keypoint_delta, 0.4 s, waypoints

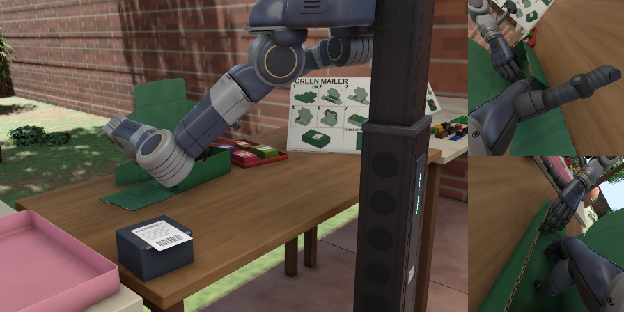R -144 457 1406, -14 98 11, -68 -2 -73, 56, tips 15 13 124, 21 85 126, 4 82 125, -12 82 122, -27 84 109. L -227 463 1222, -1 100 -1, -61 -1 -79, 96, tips 123 -4 33, 26 -141 100, 4 -154 101, -17 -142 100, -37 -122 87. Base. Camera 1255, -1 28 96, 100 3 0

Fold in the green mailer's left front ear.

R503519505489499487510499509t501508500i500496500m500497500r500500500l500500500 L463501467502500499497500503t500500500i503501500m501500501r500500500l500498500 B500500500
